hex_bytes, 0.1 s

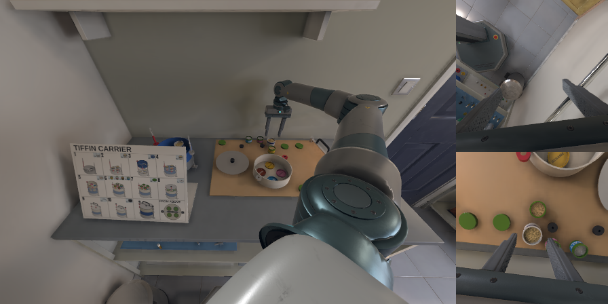R 262 510 739, 0 100 0, -100 0 5, 63. L -498 269 -368, 0 100 0, -71 0 -70, 128. Base. Head -45 41. Camera 1463, 0 66 75, 100 0 0

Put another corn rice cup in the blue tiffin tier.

7FF80281C800800800812800800800800800800000800800800800800
